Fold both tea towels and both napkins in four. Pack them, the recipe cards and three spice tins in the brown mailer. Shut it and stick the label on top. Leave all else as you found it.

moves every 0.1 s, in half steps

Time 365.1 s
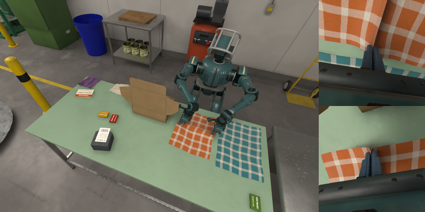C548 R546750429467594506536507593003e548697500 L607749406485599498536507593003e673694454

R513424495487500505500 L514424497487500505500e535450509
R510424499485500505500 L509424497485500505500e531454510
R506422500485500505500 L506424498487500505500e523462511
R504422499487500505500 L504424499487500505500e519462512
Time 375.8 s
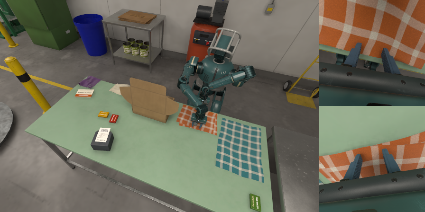C548 R580760428501600505405500531048e554705496 L594758470494598480405500530048e659662475

hold
hold
R500502500 L500502500
R500506500 L499504498
R500508500 L499506498
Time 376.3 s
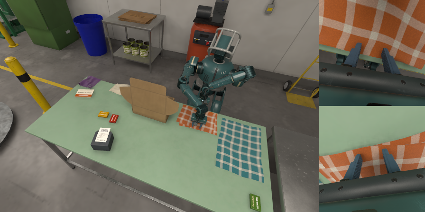C548 R580761428501600505405500531048e554706496 L594758470494598480405500530048e659663475

R500508500 L499506498
R500508500 L500506500
R500508500 L500508500
R501508502 L499508498
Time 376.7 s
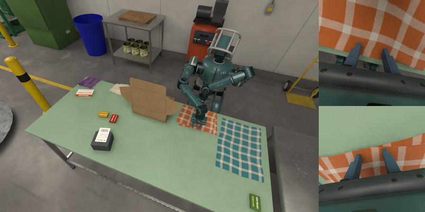C548 R580762428501600505405500531048e554706496 L594760469494598480405500530048e659663475

R501508502 L499506498
R498508501 L499506498
R500508500 L499508498
L499508498
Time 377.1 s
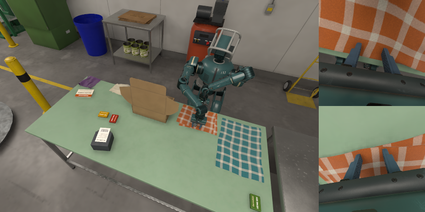C548 R580763428501600504405500531048e554707496 L594761469494598480405500530048e658664475

L499510498
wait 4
R498510501 L500508500
hold
hold
R500508500
hold
hold
R499510503496500501500
R499510503489500504500
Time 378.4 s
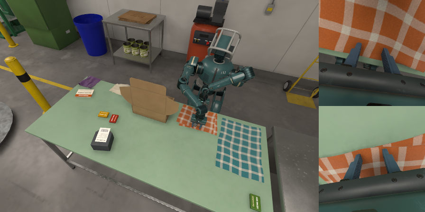C548 R580763428501600503405500531048e553707496 L594761469493598480405500530048e658664474

R499508503489500504500 L500506500
R498508501494500502500
L500508500
L500508500500500500500
R498510501
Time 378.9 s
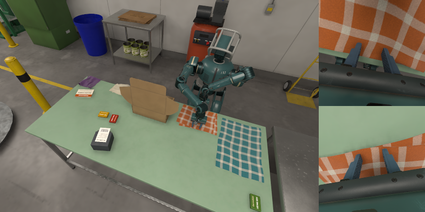C548 R580763428499600497405500531048e549706498 L593761469493598480405500530048e658664474

hold
hold
R500510500501500502493 L500508500500500500493
hold
R500508500
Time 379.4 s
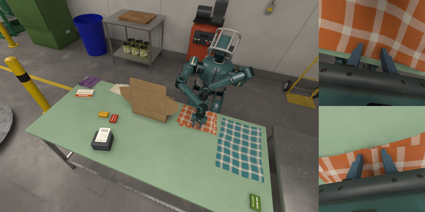C548 R580763428498600497405499531041e550706498 L593761469493598480405499531041e658664475

hold
R498510501502500499494 L502508499501500497494
hold
R498508501
hold
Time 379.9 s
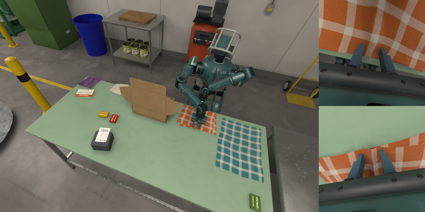C548 R580763428499600497405499531036e549706498 L593761469493598480405500531036e658664474

R498508501500500500493 L502508499500500500493
hold
R500510500
hold
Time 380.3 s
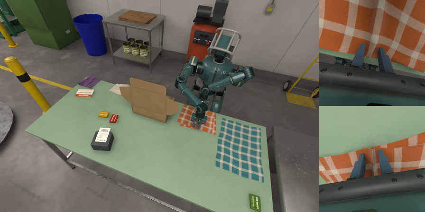C548 R580763428499600497405500531029e549706498 L593761469493598480405499531030e658664475

R500508500502500499494 L502508499501500497493
hold
R500510500
L500508500500500500500
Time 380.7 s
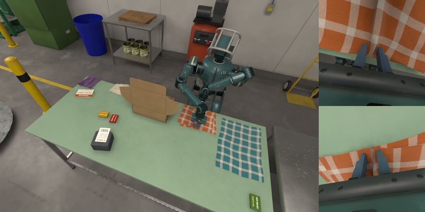C548 R580763428499600497405500531024e549706498 L593761469493598480405500531024e658664474

R500510500501498502493 L500508500500500500493
hold
R500508500
hold
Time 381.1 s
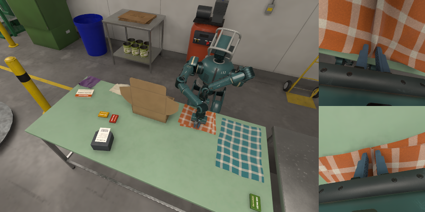C548 R580763428498600497405499530018e549706498 L593761469493598480405500531018e658664474

R500510500502500499493 L502508499502500499493
hold
R498508501
R498508501500500500500
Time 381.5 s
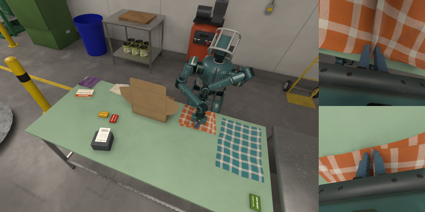C548 R580763428499600498405499530012e550706498 L593761469493598480405500531012e659664474

R499502498 L499502498
hold
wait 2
L500502500
hold
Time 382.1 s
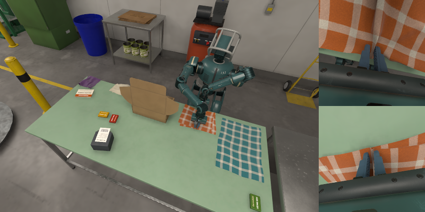C548 R580763428499600498405499530011e550706498 L593760469493598480405500531011e659664474

R500502500500500500494 L500502500500500500495
R500502500500500500494 L500502500500500500495
R500502500500500500495
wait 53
R500500500 L500500500
R500498500 L500498500
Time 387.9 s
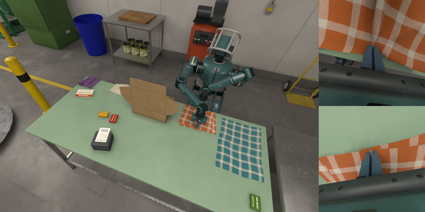C548 R581763428498600498405499530003e550706498 L593760469493598480405500531003e659664474

R500496500 L500494500
R499494498 L500494500
L500496500
R500498500
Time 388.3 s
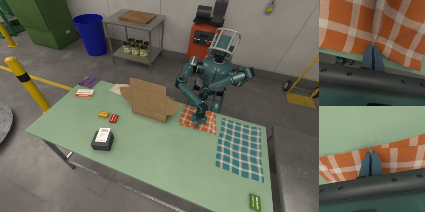C548 R580762428499600498405499530003e550705498 L593760469493598480405500531003e659664474

hold
hold
R504498501500498500500 L501500502500498500500
R509498501502496499500 L501498504
R514498504502494499500 L503498508500496500500
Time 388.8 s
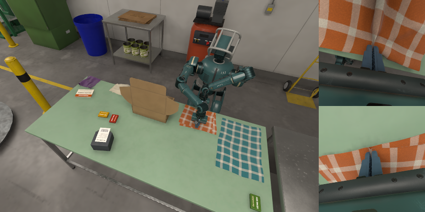C548 R581761428499600498404499529003e550705498 L594759469494598480405500530003e659664474

R515500505502492499500 L505500507500494500500
R517500507502492499500 L505500509500494500500
R518498504502492499500 L505500509500494500500
R518498504502492499500 L503498509500494500500
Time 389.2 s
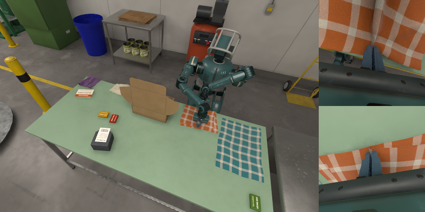C548 R585761429499600499403499524003e551705497 L594759471494598480403500526003e659663475

R517498505502492499500 L503500509500494500500
R512498504500494500500 L503500508500494500500
R508498504500496500500
hold
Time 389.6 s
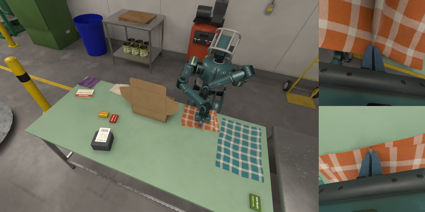C548 R587761430499600500402500520003e552705497 L595759472495598480403500522003e658662476

hold
R502500499
hold
hold
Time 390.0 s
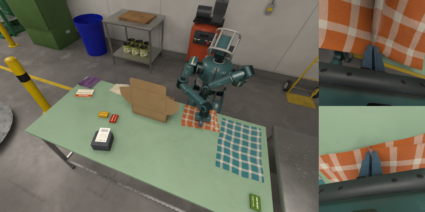C548 R588761430500600500402500519003e552705497 L595759472495598480403500522003e658662476

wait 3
R498492501 L503492501
R498484501 L503484501
R500476500 L500476500
R502474499 L500472500
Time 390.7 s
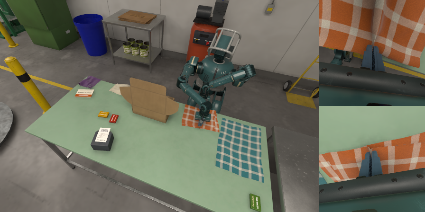C548 R587758430500600500402500519003e552704497 L595756473495598480402500522003e660661477

R502472499 L500470500
R500472500 L500472500
R500482500 L500484500
hold
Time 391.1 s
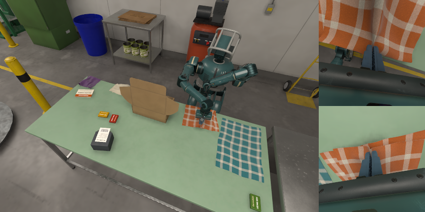C548 R588753430500600500402500520003e553701497 L595751473495598480402499522003e662659477

L500500500
hold
R500500500500498500500
R500494500 L500508500e492498507
R501486502500496500500 L500518500e489500506
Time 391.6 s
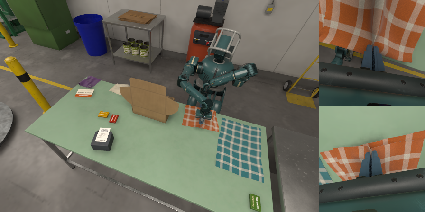C548 R588752430500600500402500519003e553701497 L595752472495598480402500522003e662659477

R503480503500496500500 L500526500e485506501
R506480504500494500500 L500532500e485512495
R516484509 L500534500
R524490515 L500532500
